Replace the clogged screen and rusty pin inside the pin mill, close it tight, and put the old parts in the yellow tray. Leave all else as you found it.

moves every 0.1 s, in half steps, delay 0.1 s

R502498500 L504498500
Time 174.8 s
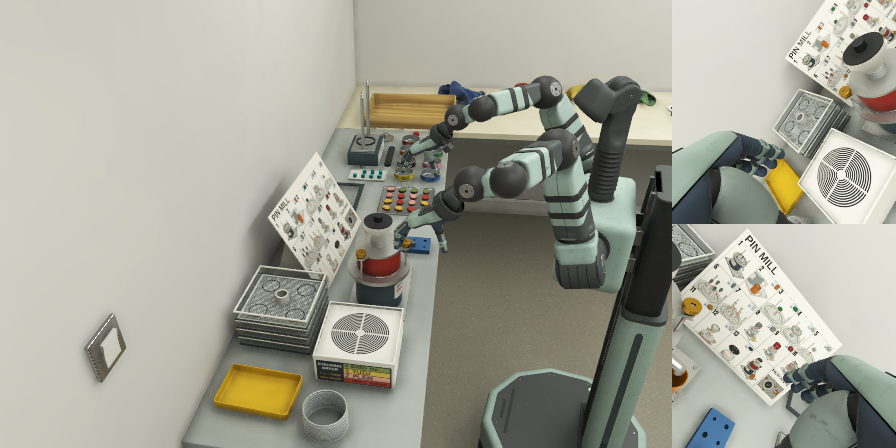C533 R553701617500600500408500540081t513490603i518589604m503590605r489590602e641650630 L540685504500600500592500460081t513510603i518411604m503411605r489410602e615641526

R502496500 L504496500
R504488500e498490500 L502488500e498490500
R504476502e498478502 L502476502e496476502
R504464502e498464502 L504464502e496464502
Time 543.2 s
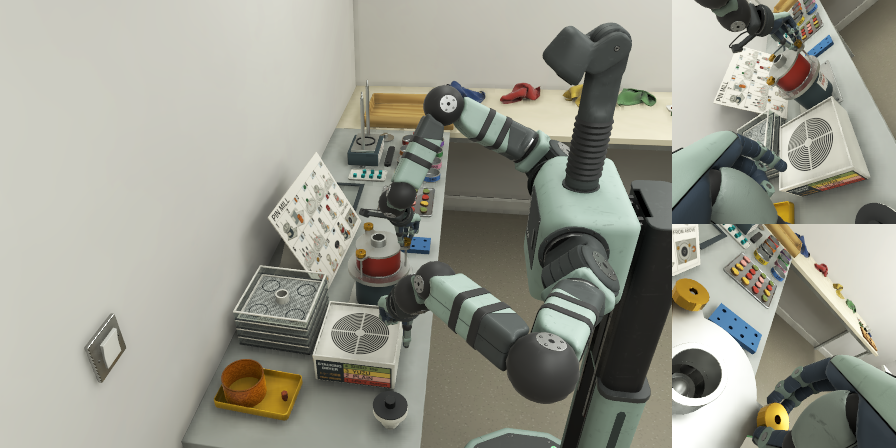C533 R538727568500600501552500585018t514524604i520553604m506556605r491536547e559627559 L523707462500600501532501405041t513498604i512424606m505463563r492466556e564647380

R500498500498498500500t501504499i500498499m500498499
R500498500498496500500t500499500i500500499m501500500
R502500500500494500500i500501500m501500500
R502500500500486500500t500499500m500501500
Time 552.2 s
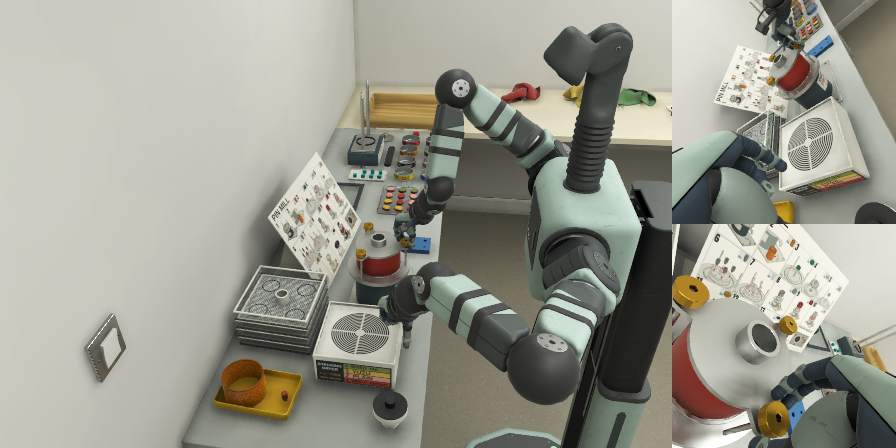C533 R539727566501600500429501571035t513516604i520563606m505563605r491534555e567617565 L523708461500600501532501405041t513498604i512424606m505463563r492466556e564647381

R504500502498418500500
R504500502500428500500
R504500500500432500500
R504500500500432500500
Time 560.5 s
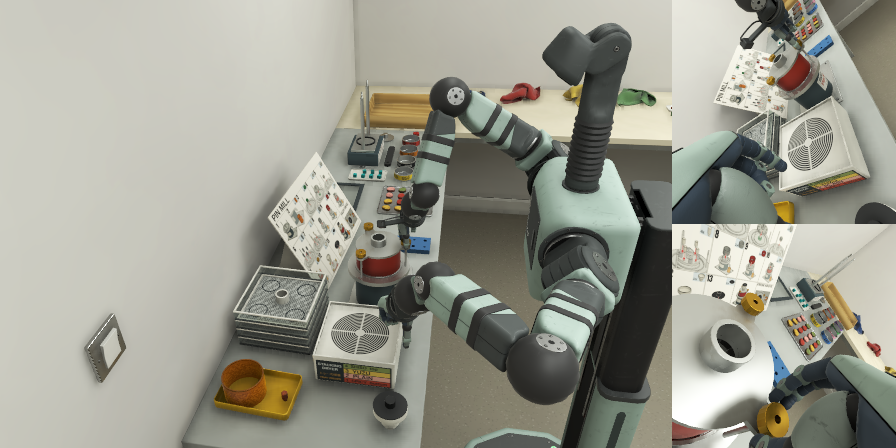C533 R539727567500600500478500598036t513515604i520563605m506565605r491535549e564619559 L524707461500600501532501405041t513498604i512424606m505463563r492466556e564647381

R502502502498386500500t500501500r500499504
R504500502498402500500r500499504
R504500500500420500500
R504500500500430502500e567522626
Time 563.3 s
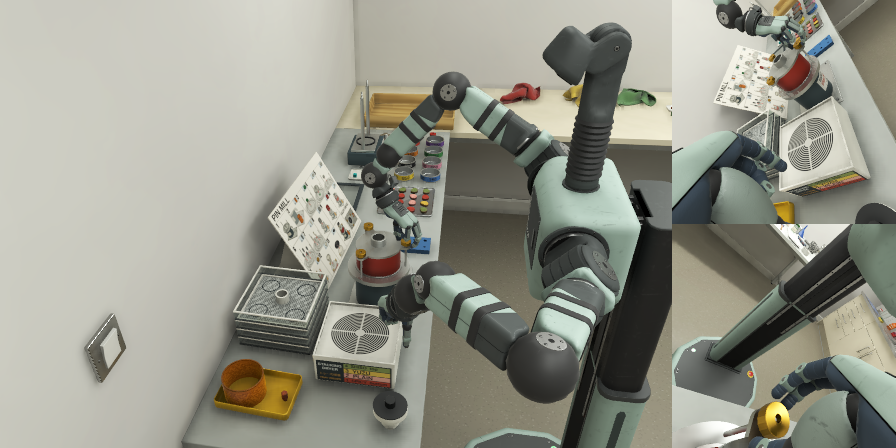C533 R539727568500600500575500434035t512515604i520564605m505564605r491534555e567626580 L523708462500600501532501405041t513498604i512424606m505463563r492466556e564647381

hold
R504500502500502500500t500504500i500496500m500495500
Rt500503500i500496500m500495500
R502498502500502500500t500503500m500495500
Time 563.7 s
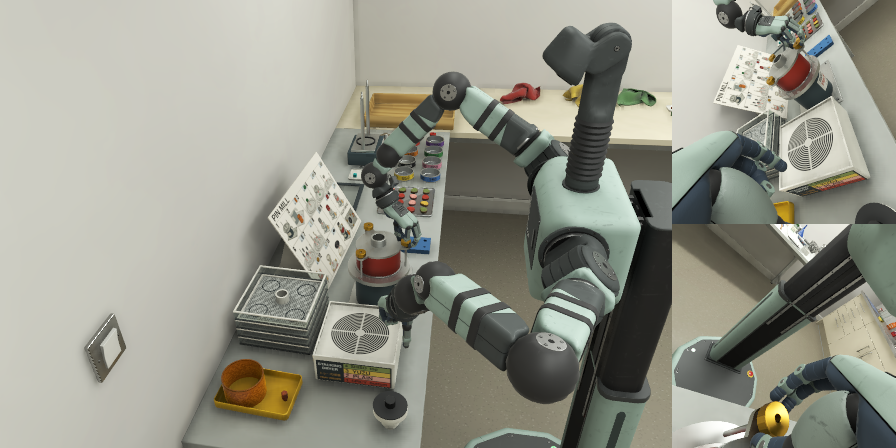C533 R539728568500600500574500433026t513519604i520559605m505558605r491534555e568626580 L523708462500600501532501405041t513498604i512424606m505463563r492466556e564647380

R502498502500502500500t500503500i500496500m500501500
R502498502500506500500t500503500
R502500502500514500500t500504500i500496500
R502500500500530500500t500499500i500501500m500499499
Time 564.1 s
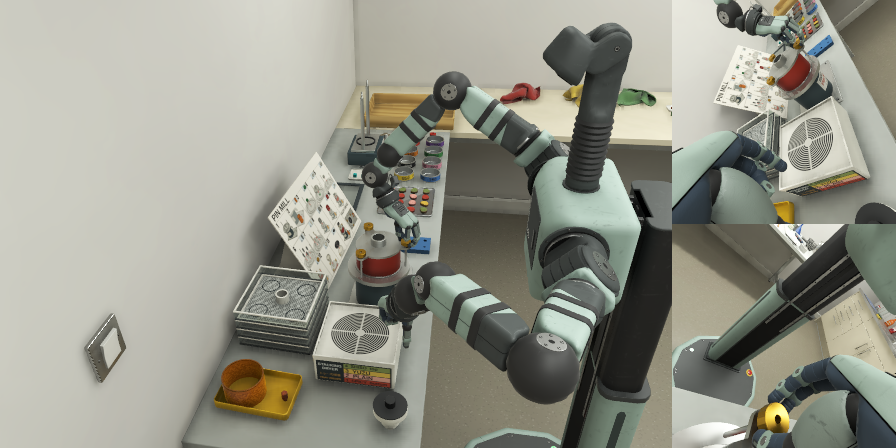C533 R539727568501600500571500429022t513523604i520555605m505559605r491534555e569627582 L523708462500600501532501405041t513498604i512424606m505463563r492466556e564647381

R504500500500564502500t501505499i499498500m500496499e550514577
R506500499500596502500t501509498i499496499m500494499r500500497
R506500499500612500500t501513496i499494498m500493498
R506502499500616500500i499494498
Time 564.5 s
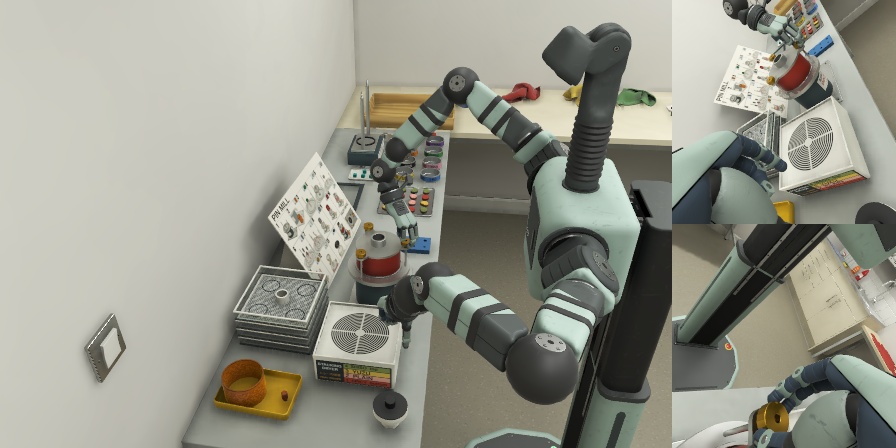C533 R539727568500600501528501404020t512523604i520555605m505557605r491534554e583629600 L523708462500600501532501405041t513498604i512424606m505463563r492466556e564647380

R506502497500616500500t502514496i499494498m500492497r500500498
R504502496500616500500t503512497r500500498
R503502494500616500500t503514496i499493498r500500498e576526541
R503502494500616500500t503517495i499493498m499491497r500500498
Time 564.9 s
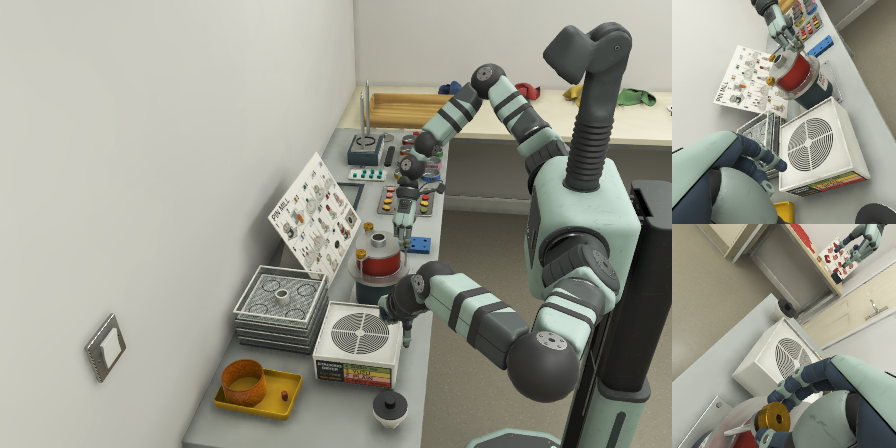C533 R540727568500600500447500415019t512524604i520554605m506557605r491534551e603634612 L524707462500600501532501405041t513498604i512424606m505463563r492466556e564647381

R504502496500612498500t503518494i499493498r500501498
R502502496502608498500r500501498
R502502498502594500500r500501498
R502502498502578500500
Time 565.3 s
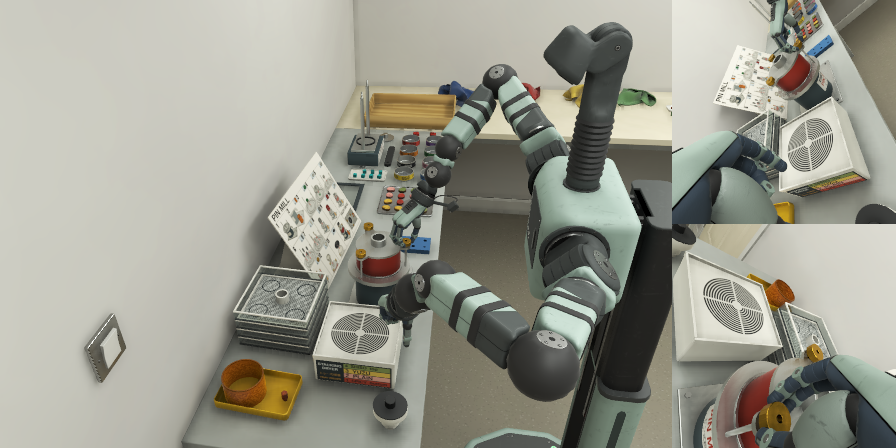C533 R539727567500600500401500486018t512524604i520554605m505557605r491535548e600631610 L523707462500600500532500405041t513498604i512424606m505463563r492466556e564647381

R502500500502570500500e406448421
R502500500502568500500m500490497r500501499
R500500500502566500500t503515495m500491497
R500500500500566500500t502511497i499495499m500492498
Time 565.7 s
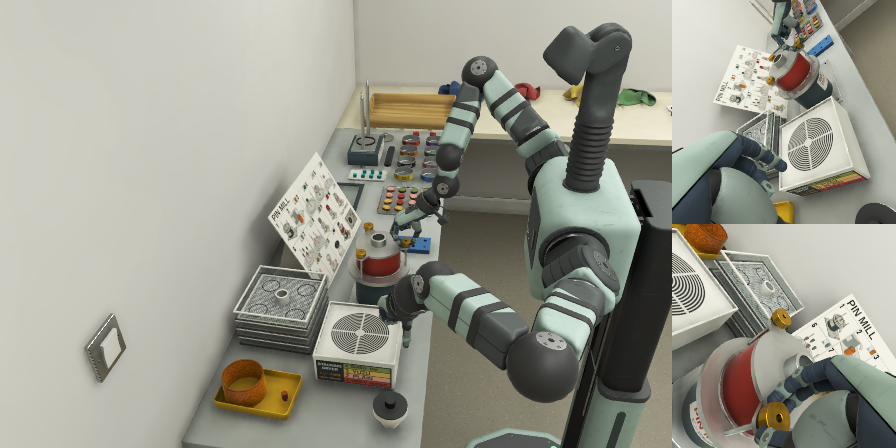C533 R539727567500600500404500528019t513525604i520554605m505557605r491536547e580620590 L523708462500600500532500405041t513498604i512424606m505463563r492466556e564647381

R500498502500568500500
R500498502500580500500t501513496i499494498m500492497
R500500502500596502500t501514496e449506394
R500498502500608502500t501511497i499495499m500493498
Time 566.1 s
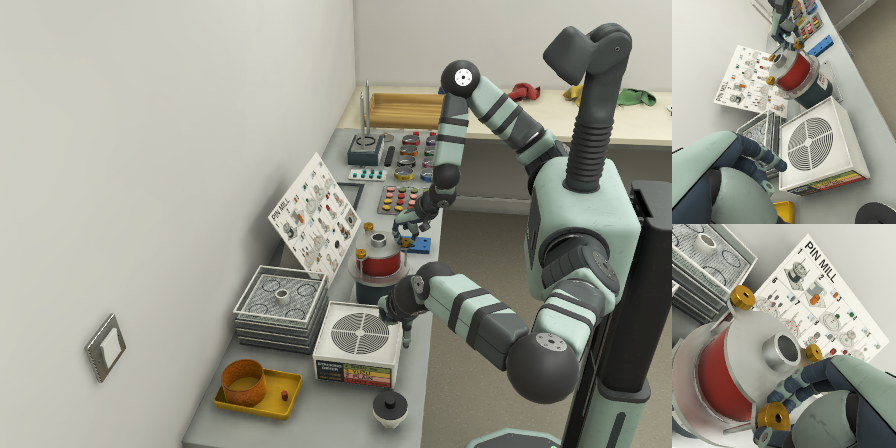C533 R539728567501600500431501573019t513524604i520554605m505557605r491536547e567618565 L523708462500600501532501405041t513498604i512424606m505463563r492466556e564647381

R500498504500614502500
R500498504500616502500
R500498504500618502500t501514496i499494498m500492497
R502498502500604500500t501516495m500491496e477538508
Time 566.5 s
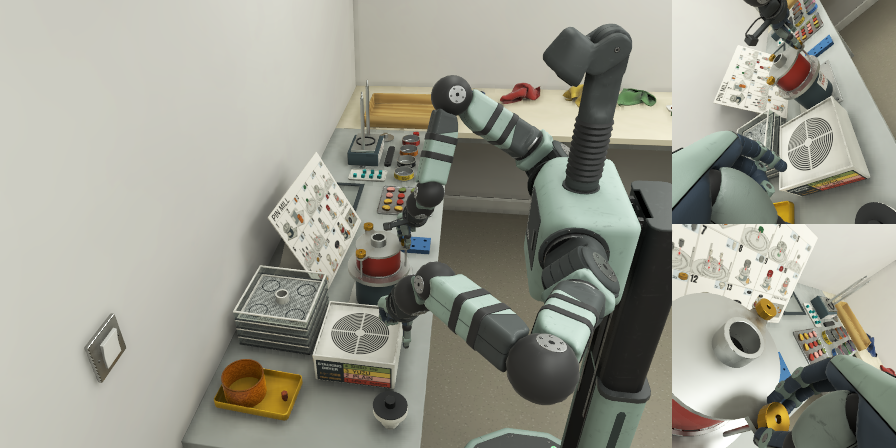C533 R538728567500600500506500600019t512524604i520554605m505557606r491536547e561623557 L523707462500600501532501405041t513498604i512424606m505463563r492466556e564647381

R502498502500576500500t502517495i499493498m500490496
R502498502498546500500
Rt502514496i499494498m500491496
Rt502515495i499493498m500490496
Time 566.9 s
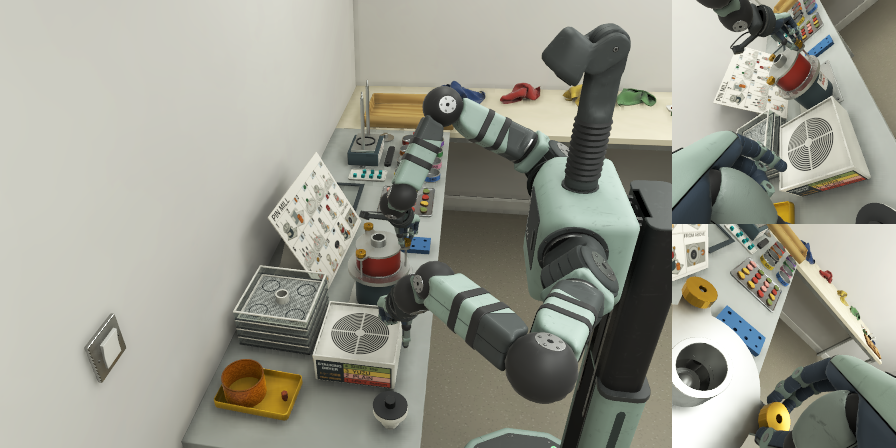C533 R538728568500600500552500585019t512525604i520554605m505557605r491536547e559628560 L523708462500600501532501405041t513498604i512424606m505463563r492466556e564647380

R502498500500500500500t502513496i499494498m500491496
Rt501510497i499495499m500492497
Rt501511497
Rt501506498i499497499m500496498
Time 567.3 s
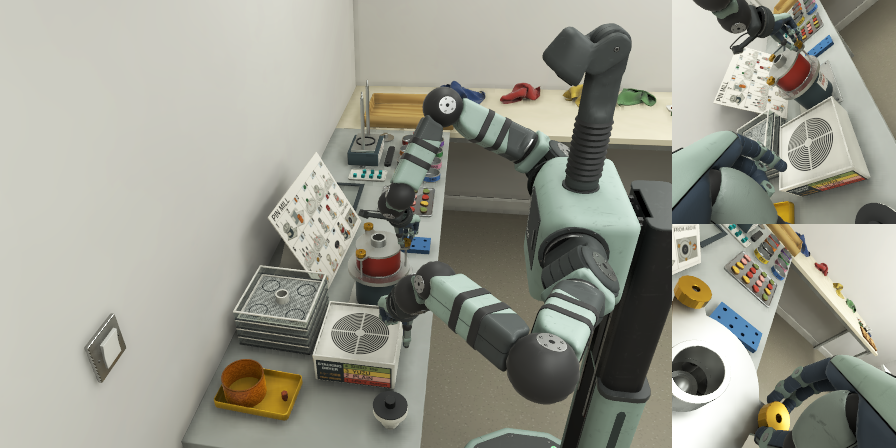C533 R538728568501600500552500585019t512524604i520555605m505558605r491536547e559628559 L523707462500600501532501405041t513498604i512424606m505463563r492466556e564647380

Rt500501500i500499500m500499500
R502498502500496500500t500499500i500500499m500501500
Ri500501500
R504498500500490502500t500499500
R504498500500480502500t500499500i500501500m500501500
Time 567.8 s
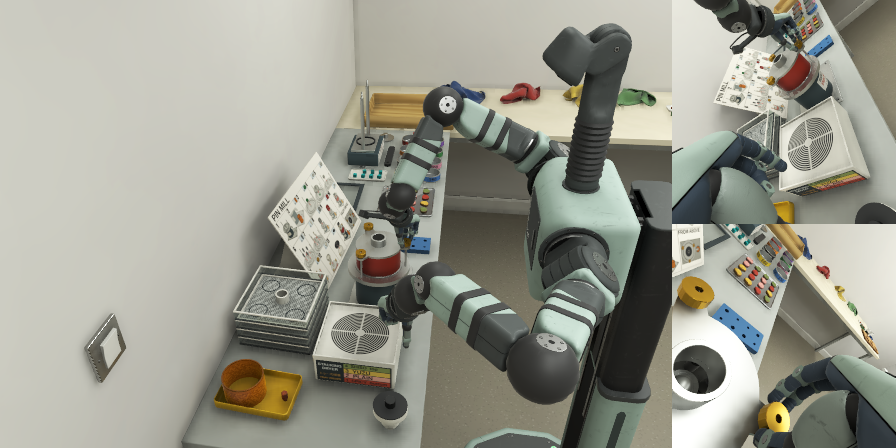C533 R538728567500600500549500587023t512523604i520557605m505559605r491536547e559627559 L523708462500600501532501405041t513498604i512424606m505463563r492466556e564647381

R504500502500454500500t500495500i500505500m500505500
R502500502500418498500t500493500i500507500m500506500r500499504
R504500500500394500500i500505500m500503500r500498505
R506500499500384500500r500498506
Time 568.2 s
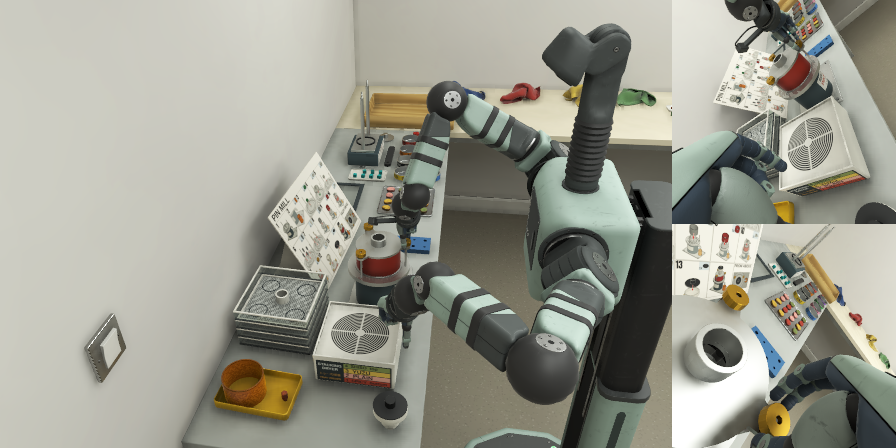C533 R538728567500600500499500600034t512517604i520563605m505565606r491535550e562622558 L523708461500600501532501405041t513498604i512424606m505463563r492466556e564647381

R506500499498384500500m501499500r500499504
R504500500498384500500t501499500r500500503e531482569
R504500502500394500500r500500502
R504500502500412500500
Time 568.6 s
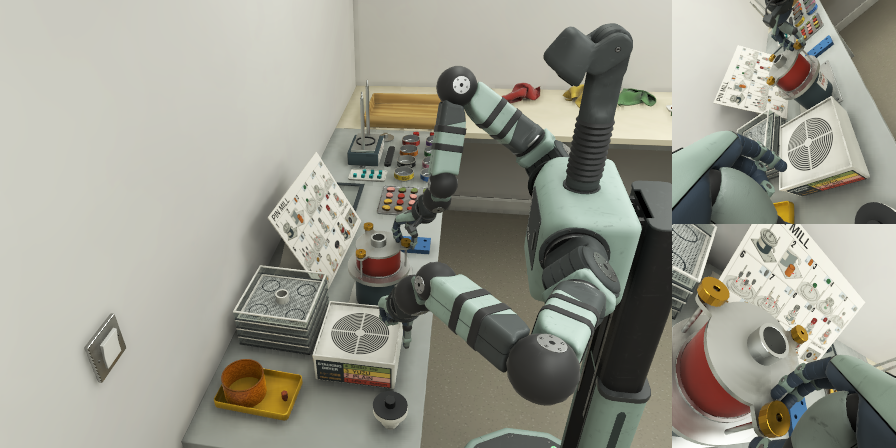C533 R539728567501600500421500562035t513516604i520563605m506564606r491534555e569617570 L523707462500600501532501405041t513498604i512424606m505463563r492466556e564647381

R502500502500426500500r500500501
R502500500498432500500
R504500500498432500500
R506500499500432500500
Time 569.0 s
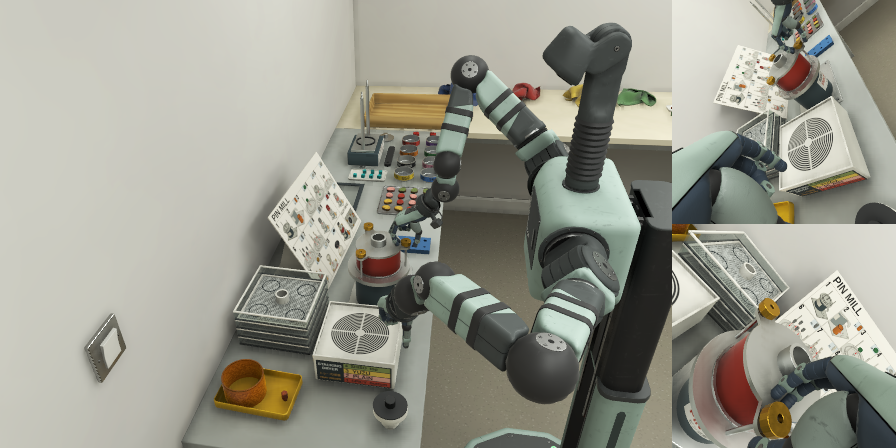C533 R539728567501600499403501524035t513515604i520563605m506564606r491534555e585622595 L523708462500600501532501405041t513498604i512424606m505463563r492466556e564647381

R504500502500434502500e594560597
R504500500500428500500
R504500500500412500500
R502498500500398500500
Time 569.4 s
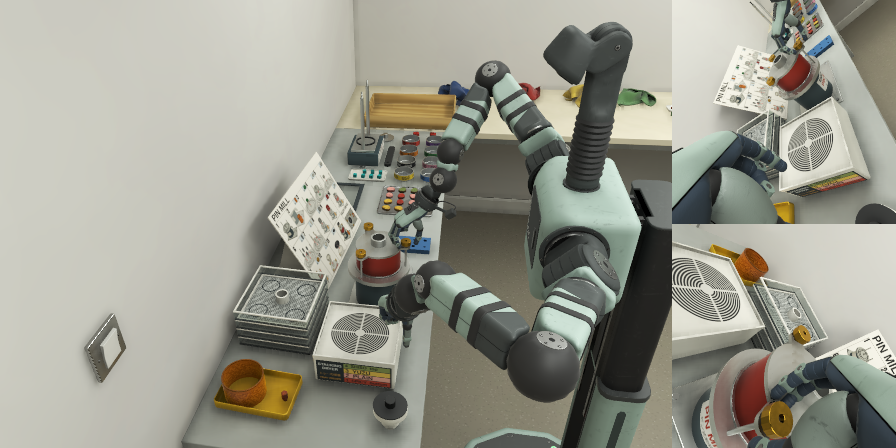C533 R540728567501600500404501471035t513515604i520563605m506564606r491534555e602633612 L524707462500600501532501405041t513498604i512424606m505463563r492466556e564647381

R502498502498390502500
R502498504498386502500
R504500504500382500500
R502498502500382500500e415482456
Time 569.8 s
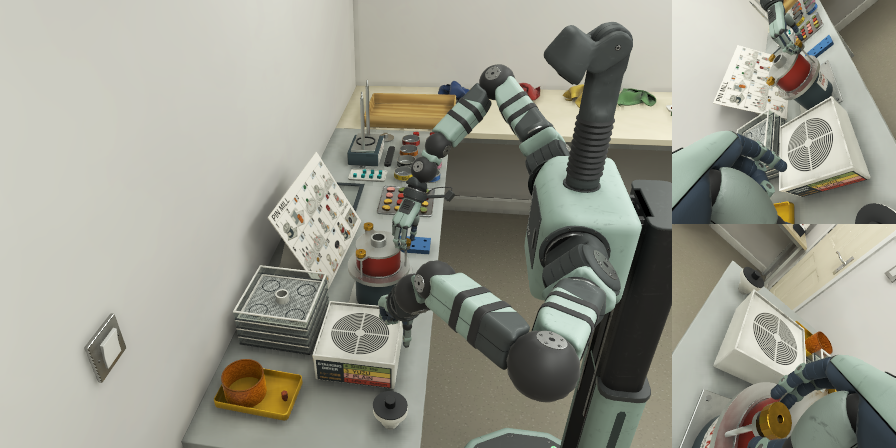C533 R540728568500600500465500406035t513515604i520563605m506564606r491534555e599633610 L523707462500600500532500405041t513498604i512424606m505463563r492466556e564647381

R502498502500382500500
R502496502500384500500
R502496500500384500500
R502496498500390500500
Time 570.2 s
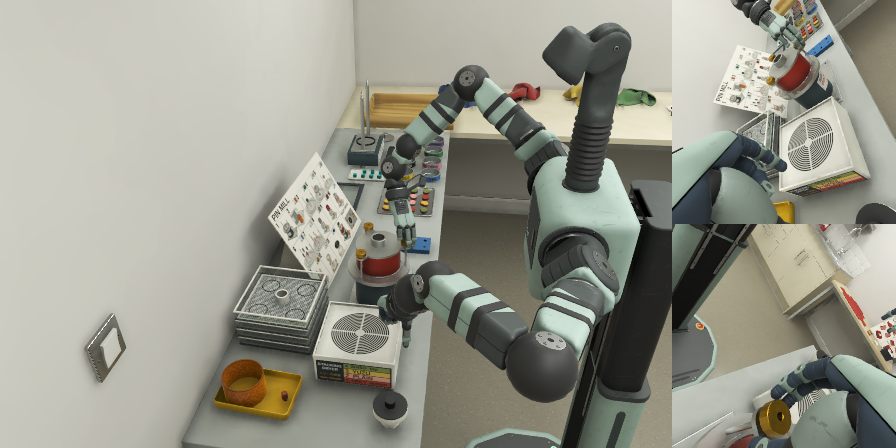C533 R539728568500600500537500407035t513515604i520563605m506564606r491534555e578628595 L523708462500600500532500405041t513498604i512424606m505463563r492466556e564647381

R502498500500414498500
R502498500500442498500
R504498502500470500500
hold
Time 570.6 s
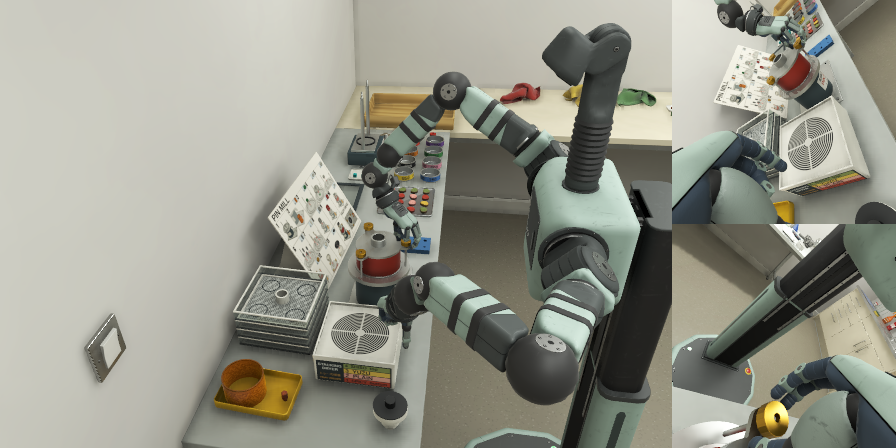C533 R539727568500600500575500434035t513515604i520563605m506564606r491534555e567626580 L523708461500600501532501405041t513498604i512424606m505463563r492466556e564647380

hold
R502500502
hold
hold
R502500500
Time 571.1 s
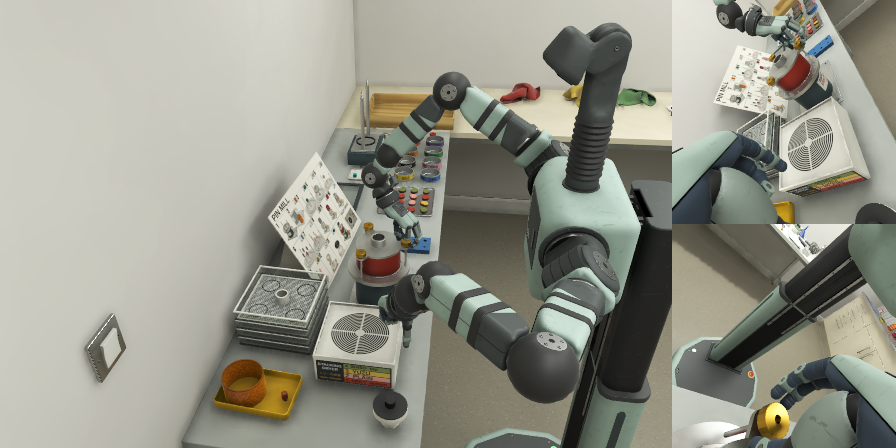C533 R539728568500600500575500434035t513515604i520563605m506564606r491534555e567626580 L523708462500600501532501405041t513498604i512424606m505463563r492466556e564647381

hold
R502500502
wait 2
Rm500499500
Rt500503500i499496500m500496500
R502500500500502500500t500505500i499495500m500494500
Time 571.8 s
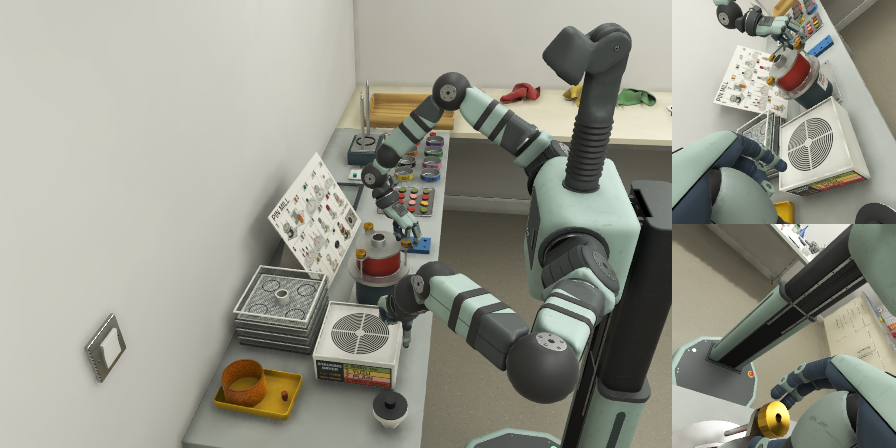C533 R539728568500600500575500434035t513516604i520563605m506563606r491534555e567627580 L523708462500600501532501405041t513498604i512424606m505463563r492466556e564647381

Ri500495500m500494500
Rt500504500i500495500m500494499
Rt500503500i500495500m500499499
R502498502500502500500t500503500i500497500
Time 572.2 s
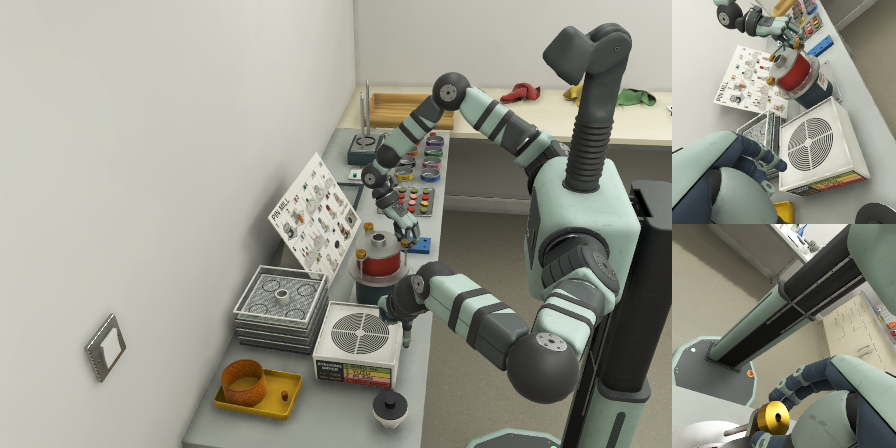C533 R539728568500600500574500433024t513521604i520557605m506558606r491534555e567627580 L523707462500600501532501405041t513498604i512424606m505463563r492466556e564647380

R502498502500504500500t500503500i500501500
R502500502500506500500i499497499m499497499
R502500502500514500500t501510497i499492498m499493498r500500498
R504500502500530500500t501512497i499491498m499492498
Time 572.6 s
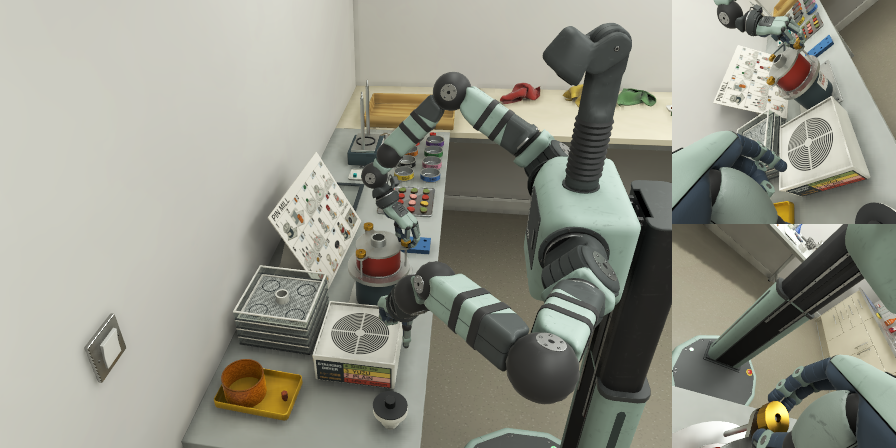C533 R539728568501600500571500429022t513523604i520556605m505558605r491534555e568627582 L523708462500600501532501405041t513498604i512424606m505463563r492466556e564647381

R504500502500564502500m500493498r500500497
R506500499500596502500t502512497i499492498m500493498e581520605
R506500499500612500500r500500498
R506500499498616500500r500500498
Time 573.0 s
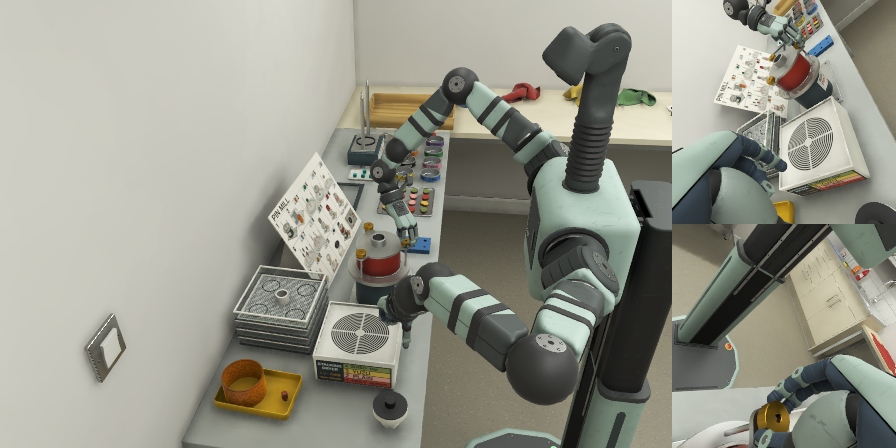C533 R539728568500600501528501404020t512523604i520555605m505556605r491534552e583630600 L523708462500600501532501405041t513498604i512424606m505463563r492466556e564647380

R506502497500616500500t503514496i498492498r500500498
R504502496500616500500t504515495i498491497m500493497r500500498
R504502496500616500500t504517494i498490497m500492497r500501498e576526541
R504502496500616500500t504519494m500492497r500501498
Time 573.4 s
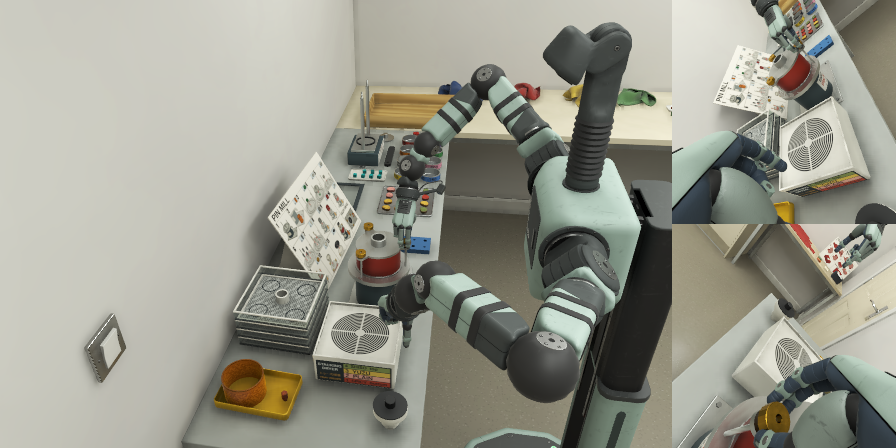C533 R539728568500600500438500422020t511523604i520554605m505556604r491534549e603635613 L524707462500600501532501405041t513498604i512424606m505463563r492466556e564647381

R504502496502612498500r500501498
R504502496502608498500
R504502496502594500500
R504502496502578500500e420456446
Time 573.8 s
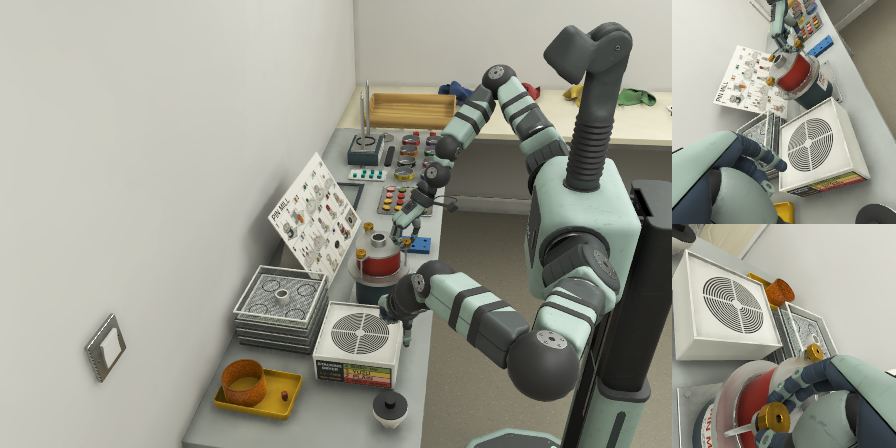C533 R539728567500600500401500486020t511523604i520554605m505556605r491535548e600631610 L523707462500600500532500405041t513498604i512424606m505463563r492466556e564647381

R504502498502570498500
R502500498502568498500
R502500498502566500500
R502500498502566500500
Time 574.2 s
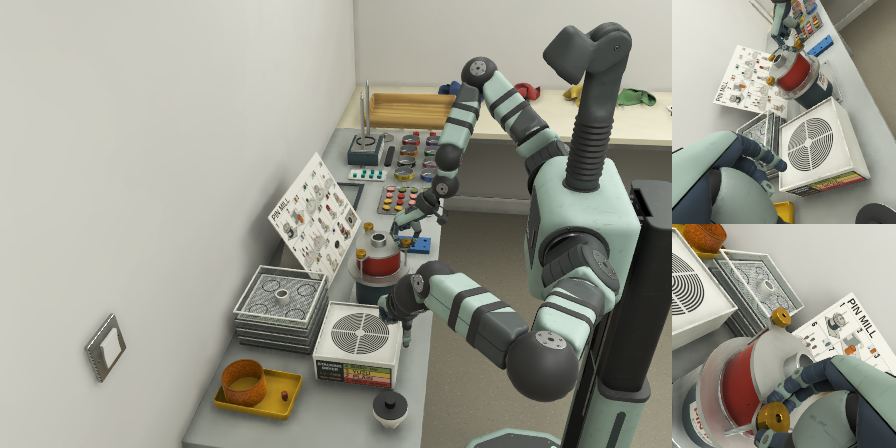C533 R539728567500600500404500529020t512523604i520555605m505556605r491535548e580621590 L523708462500600500532500405041t513498604i512424606m505463563r492466556e564647381

R502500500502566500500
R500500500502578500500
R500498502500594500500t505518494i498489496r500501499
R500498502502606500500e460516420
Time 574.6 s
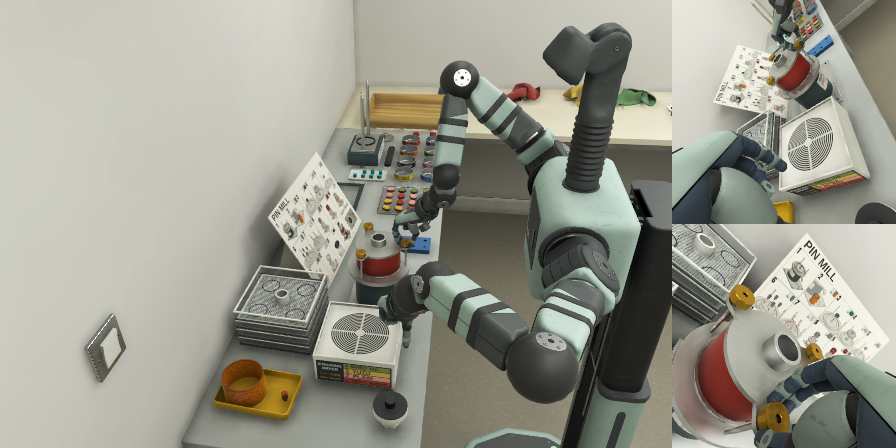C533 R539728567500600500431500573020t511523604i520555605m505556605r491535547e567618566 L523707462500600501532501405041t513498604i512424606m505463563r492466556e564647381

R500498502502614500500
R500498502502618500500
R500498502500618500500
R500498500500604500500
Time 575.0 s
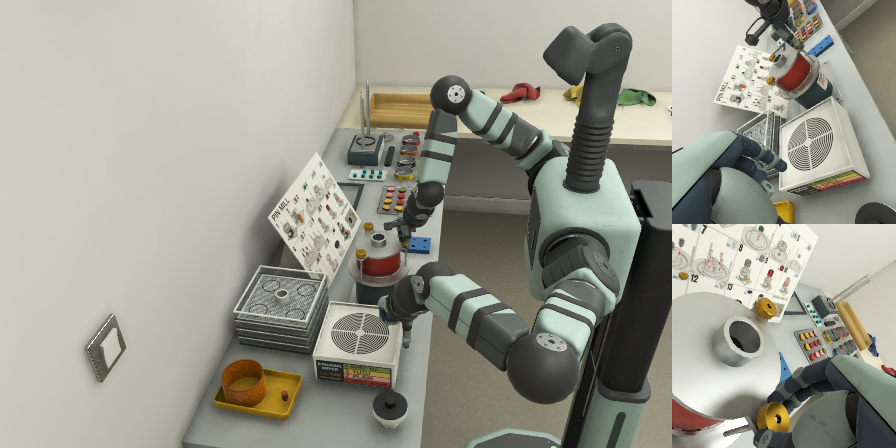C533 R538728567500600500505500600020t512523604i520555605m505556605r491536547e561624559 L523707462500600501532501405041t513498604i512424606m505463563r492466556e564647381

R500498500500578500500
R500498500500548500500
hold
hold
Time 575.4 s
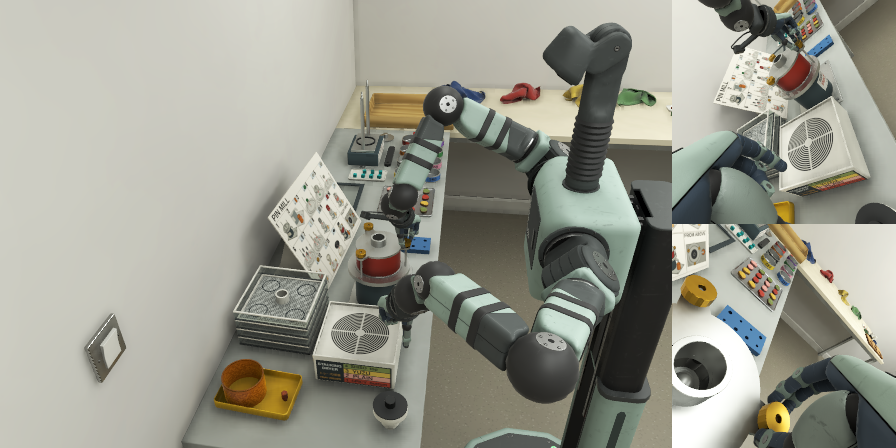C533 R538728568500600500552500586020t512523604i520555605m505556605r491536547e559628559 L523707462500600501532501405041t513498604i512424606m505463563r492466556e564647381

hold
Rt503509498i499494499m500496499
Rt499500500i500499500m500499500
R500498500498496500500t500499500i500501500m500501500
R500498500498492500500
R500498500500484498500t501499500i500501500m500501500
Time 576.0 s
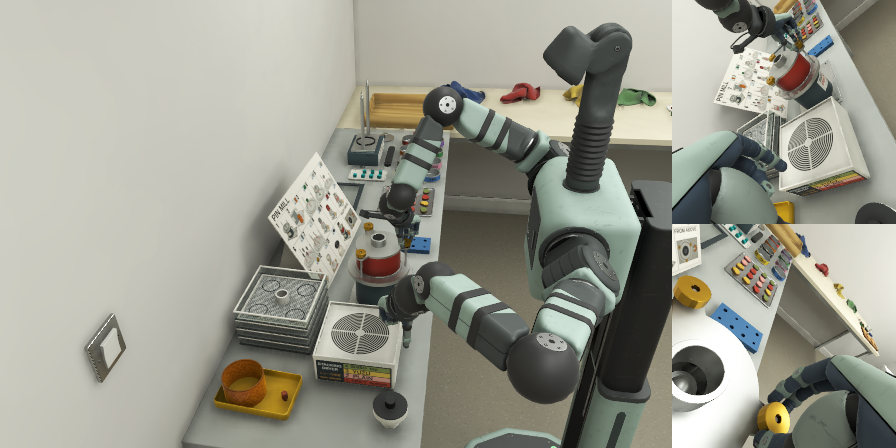C533 R538728568500600500551500586023t511521604i520557606m505558605r491536547e559627560 L523708462500600501532501405041t513498604i512424606m505463563r492466556e564647381

R502500500500470498500
R502500500500436500500t500495500i500505500m500504500
R504500500500404500500t500494500i500506500m500506499r500499504
R506498497500386500500r500497505
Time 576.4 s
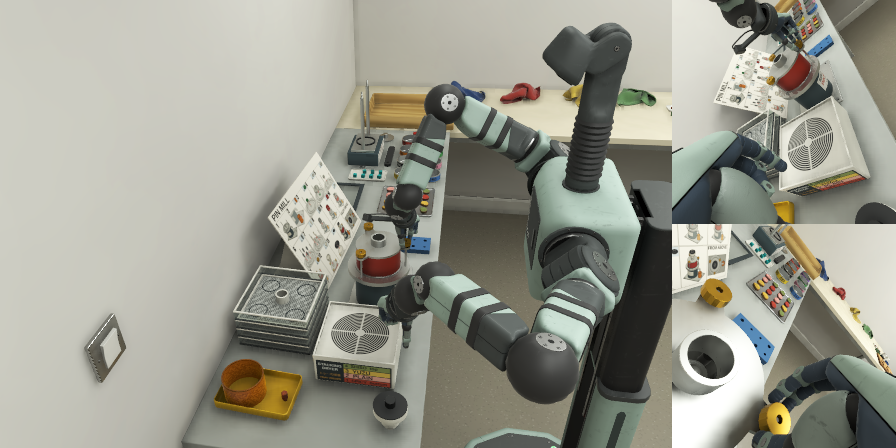C533 R538728567500600500519500598029t512519604i520560606m505561605r491536547e561623557 L523708462500600501532501405041t513498604i512424606m505463563r492466556e564647381

R506500499500384500500t501498500m501501500r500498506
R504500500498384500500r500499505
R504502502498386500500
R504500502500404500500r500500502
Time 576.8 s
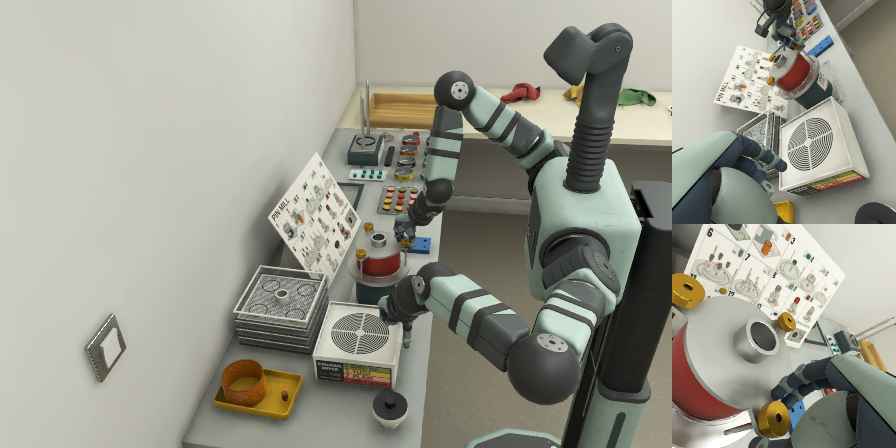C533 R539728566501600500440501580035t513516604i520563606m505563605r491534554e568617566 L524707461500600501532501405041t513498604i512424606m505463563r492466556e564647381

R504500502500422500500
R502500500500432500500e567518628
R504500500500434500500
R504500502500434500500
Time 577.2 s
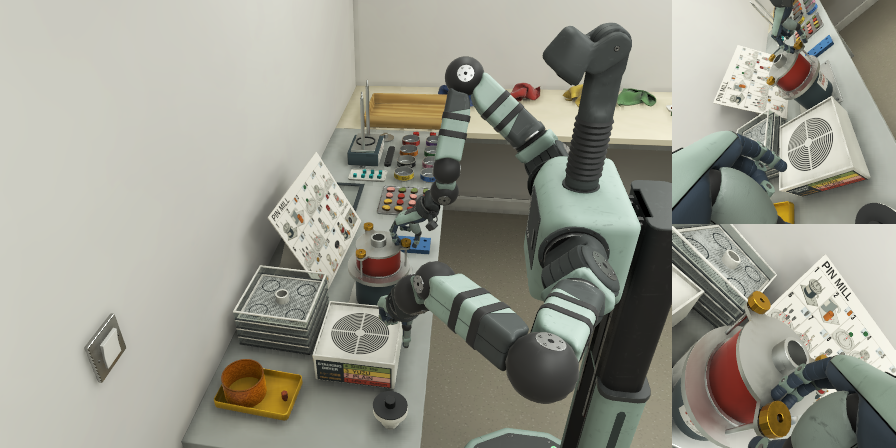C533 R539728567500600500407500536035t513516604i520563606m506563605r491534555e581620590 L523708462500600501532501405041t513498604i512424606m505463563r492466556e564647381

R504500502498432500500
R504500500498432500500
R504500500500422500500
R504498500500408500500
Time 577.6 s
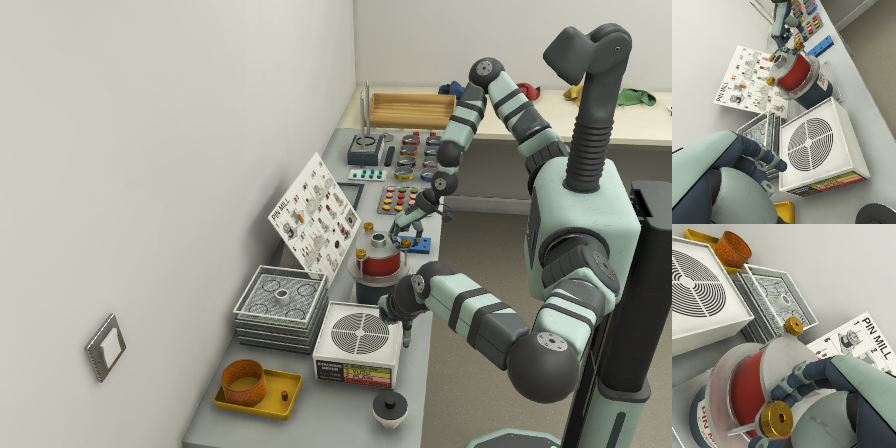C533 R540728567501600500401501489035t513516604i520563606m506563605r491534555e599630609 L524707462500600501532501405041t513498604i512424606m505463563r492466556e564647381

R504498502500394502500
R502498504500386502500
R502500504500384500500
R502498502498382500500
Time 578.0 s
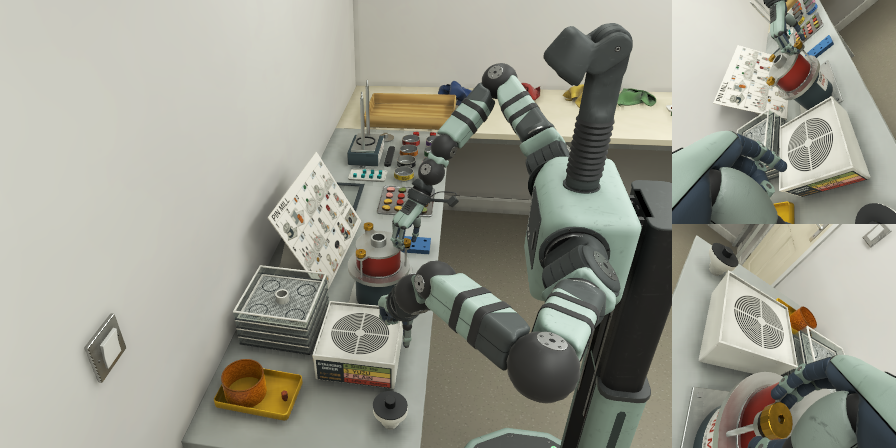C533 R540728568500600501444501417035t513516604i520563606m506563605r491534555e600632610 L524707462500600501532500405041t513498604i512424606m505463563r492466556e564647381

R502498502498382500500
R502496502500382500500
R502496500500384500500
R502498500500384500500
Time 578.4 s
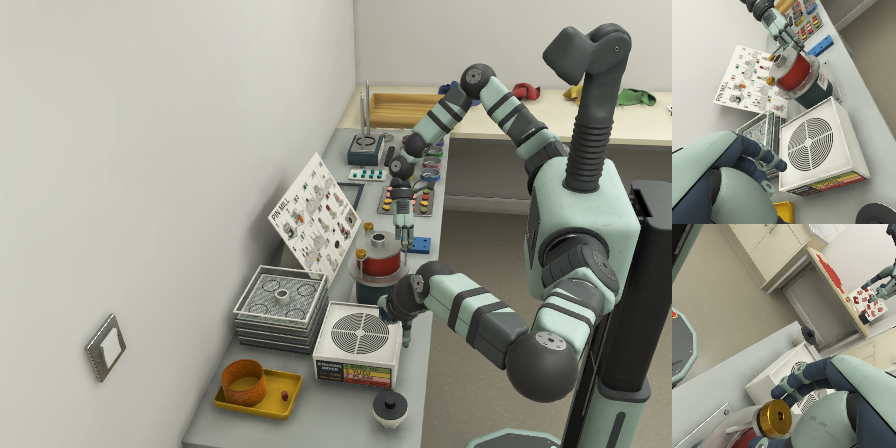C533 R539728569500600500515501401035t513516604i520563606m506563605r491534555e581628597 L523708462500600500532500405041t513498604i512424606m505463563r492466556e564647381

R502498500500398498500
R500498500500424498500
R502498500500456500500
R504498502500482500500
